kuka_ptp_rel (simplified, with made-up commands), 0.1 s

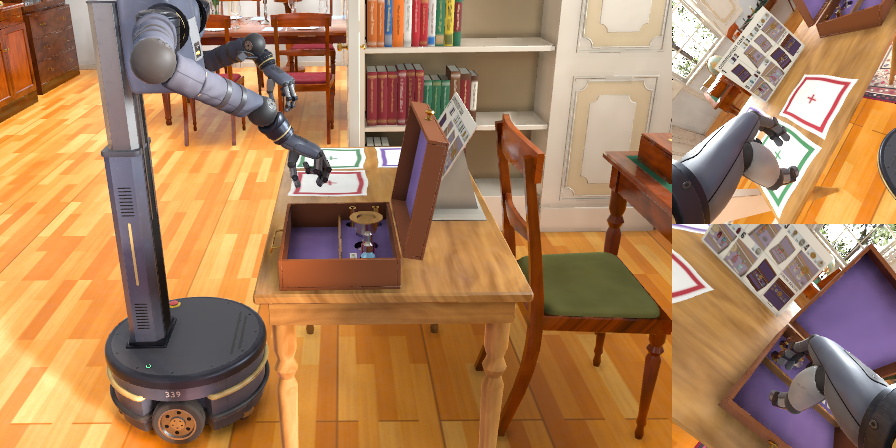R joints 84 82 -119 122 30 -36 64, 438 -338 149, 3 0 -100, 99 16 3, 40, tips 14 19 125, 24 74 126, 6 75 125, -10 41 66, -22 39 60. L joints -26 47 15 144 52 -73 0, 333 266 202, 0 0 -100, -86 51 0, 40, tips 15 -19 125, 23 -75 125, 6 -74 125, -10 -40 66, -21 -39 59. Torso joints 770. Base. Camera 500 -2034 742, 0 92 -39, 100 -1 -2

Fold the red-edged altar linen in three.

R: PTP_REL {A1 -1.51, A2 -2.16, A3 0.69, A4 1.71, A5 -2.43, A6 -2.36, A7 2.73}
L: PTP_REL {A1 0.35, A2 -0.92, A3 -1.79, A4 -0.18, A5 -2.34, A6 0.63, A7 0.41}
L: GRIP(40.1)
